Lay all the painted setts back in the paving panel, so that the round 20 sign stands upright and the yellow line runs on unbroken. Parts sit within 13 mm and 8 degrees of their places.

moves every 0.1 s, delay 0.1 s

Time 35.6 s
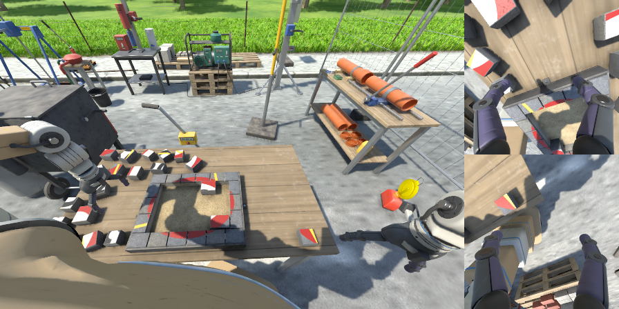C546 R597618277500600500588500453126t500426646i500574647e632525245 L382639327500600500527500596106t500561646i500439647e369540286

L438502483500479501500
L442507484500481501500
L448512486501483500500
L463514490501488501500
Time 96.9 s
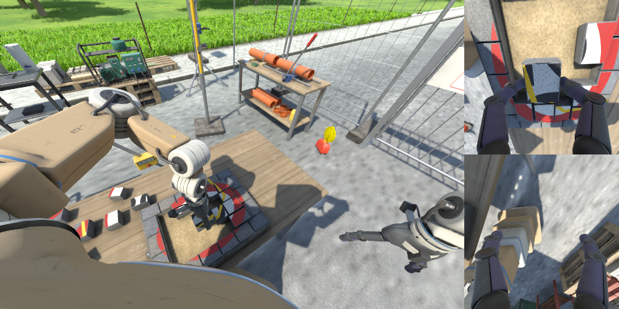C546 R596618277500600500588500453126t500426646i500574647e632524245 L474642309500600500446499584053t500537646i500467647e434548332

L500497499
hold
L499501498
L498507498
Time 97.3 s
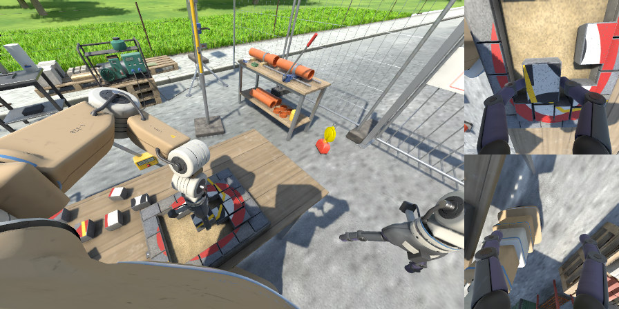C546 R596618277500600500588500453126t500426646i500574647e632524245 L474642309500600500446499584053t500537646i500467647e434548332

L497513498
L498516498
L499516498
L500514499
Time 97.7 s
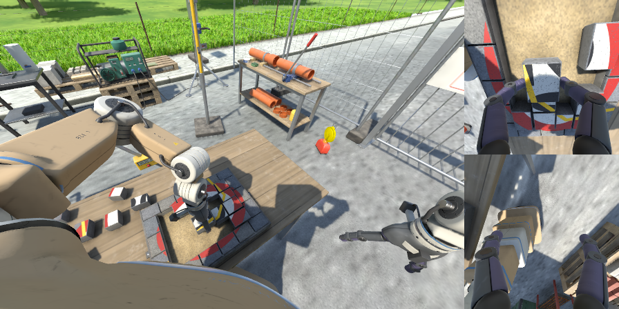C546 R596618277500600500588500453126t500426646i500574647e632524245 L474649309499600500446500584053t500537646i500467647e433553331

L499511499
L499509499
L499505500500500499500
L499502499
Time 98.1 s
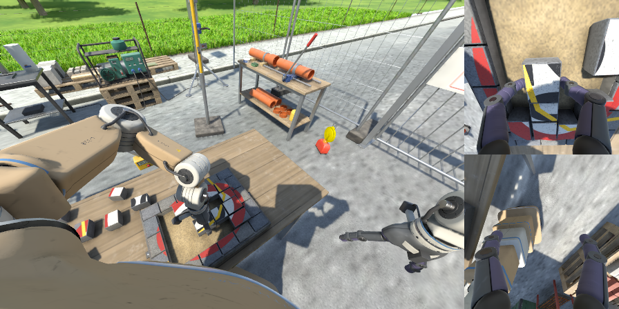C546 R596618277500600500588500453126t500426646i500574647e632524245 L474655309500600500446500584053t500537646i500467647e433557330

L500500499
hold
hold
hold
Lt500494499i500510498
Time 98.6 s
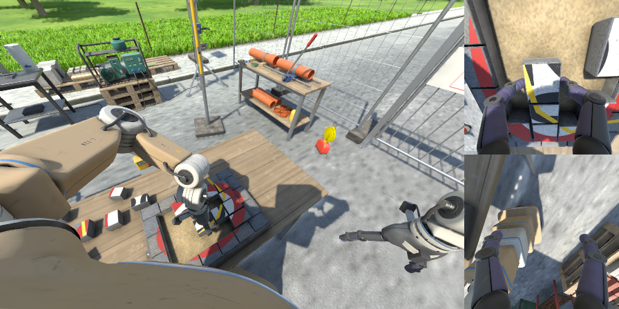C546 R596618277500600500588500453126t500426646i500574647e631525245 L474655309500600500446500584053t500536646i500467647e433558329

L499497500t500499500i500501500
L499490499t500502500i500498500
L498482499t500504500i500497500
L495473500500498500500t500509500i500490500
L489468502500496501500t500518500i500480500e491474505
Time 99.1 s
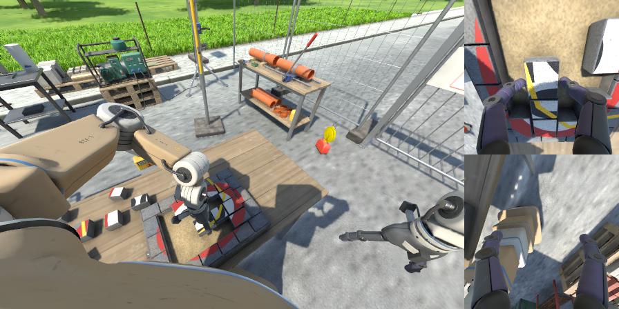C546 R596618277500600500588500453126t500426646i500574647e631525245 L474651309500600500446500584057t500539646i500465647e432556330

L474471508500492501500t500514500
L457478514500488500500i500490499
L445488517500485500500
L441495519500484500500
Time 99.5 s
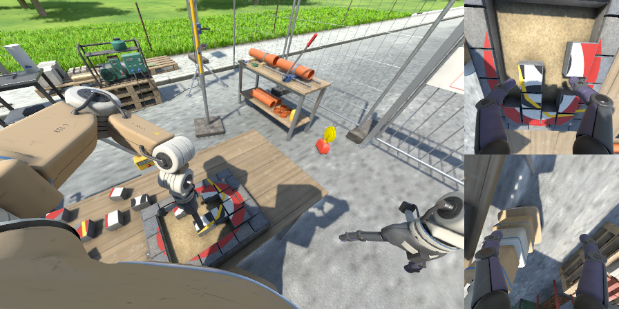C546 R596619277500600500588500453126t500426646i500574647e631525245 L463640312500600500437500578092t500555646i500447647e419546330

L440498520500482500500
L438498520500480501500
L438498520500480501500
L440499519500480501500
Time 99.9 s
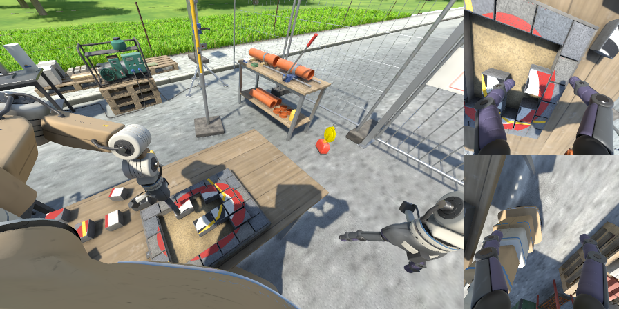C546 R597618277500600500588500453126t500426646i500574647e632525245 L437639321500600500418500558093t500555646i500446647e391543316

L439499520501479501500
L440499520501479500500
L440499519500480500500
L440499519500481501500
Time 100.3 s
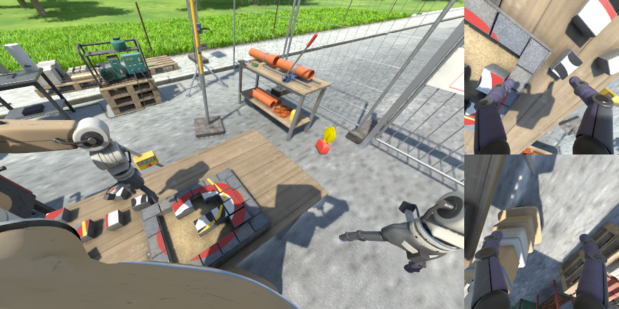C546 R597618277500600500588500453126t500426646i500574647e632525245 L411639330501600500405501530093t500555646i500446647e376541300

L440500520501481502500
L441502519501482501500
L445507518501485501500
L452511515501488501500
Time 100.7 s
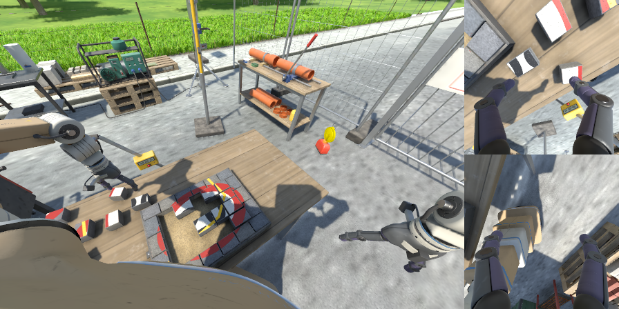C546 R597618277500600500588500453126t500426646i500574647e632525245 L385640339501600500400501502093t500555646i500446647e373541294

L467514511500492501500
L482514506500495501500e511503516
L493508502e507501510
hold
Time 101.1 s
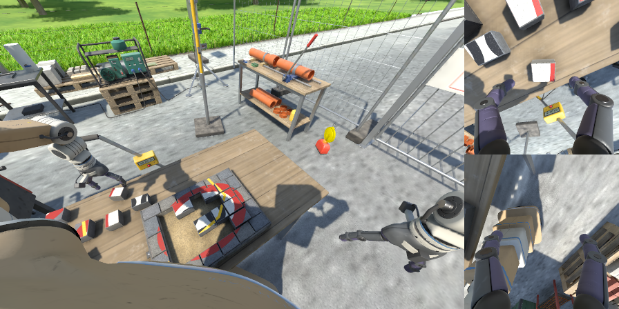C546 R597618277500600500588500453126t500426646i500574647e632525245 L370646344501600499401501488093t500555646i500446647e377543300

L501498498501500501500
L501498499
hold
L501500499t500492500i500506500
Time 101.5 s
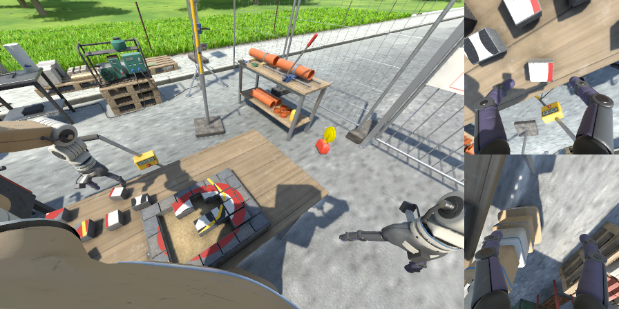C546 R597618277500600500588500453126t500426646i500574647e632525245 L369647344500600500401500488093t500555646i500446647e376543300

L501508498t500486500i500512500
L501516498i500512500
L501520498500501500500i500512500
L501519498i500512500
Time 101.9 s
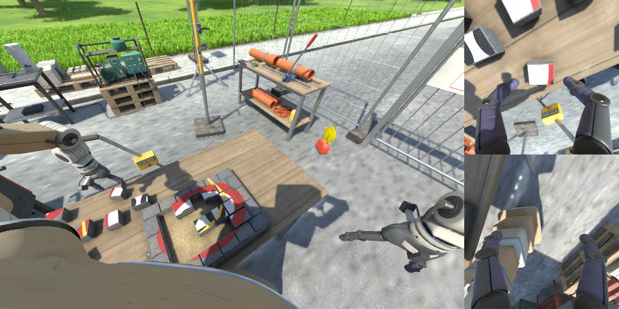C546 R597618277500600500588500453126t500426646i500574647e632525245 L369651344500600500401500488071t500543646i500455647e378545302

L501515498t500497500i500511500
L501510499t500492500i500505500
Lt500498499i500504499
L500499499500500501500t500490498i500518496
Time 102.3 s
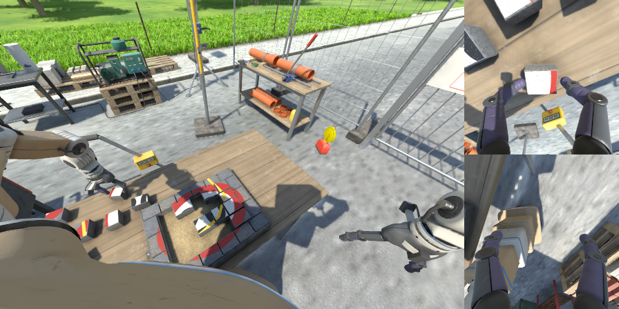C546 R597618277500600500588500453126t500426646i500574647e632525245 L369658344500600500401500489056t500538646i500466647e381549304

Lt500480495i500533489
Lt500471491i500542481
Lt500473492i500538484
Lt500472492
Lt500476493i500534487
Lt500478494i500532489
Lt500480495i500529490
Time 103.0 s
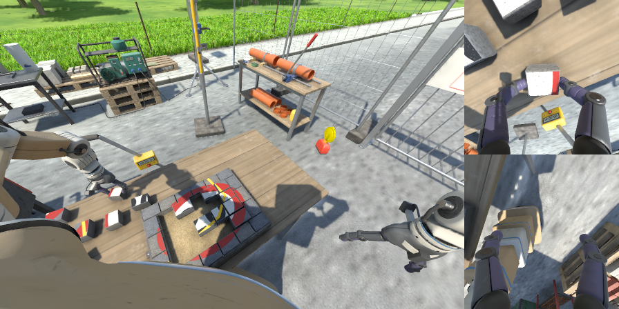C546 R597618277500600500588500453126t500426646i500574647e632525245 L369659344499600500401499489048t500535645i500471646e381549305

Lt500481496i500528491
L502497498t500482496i500527492
L503497498i500526492
Lt500482496
Li500525492
Lt500483496
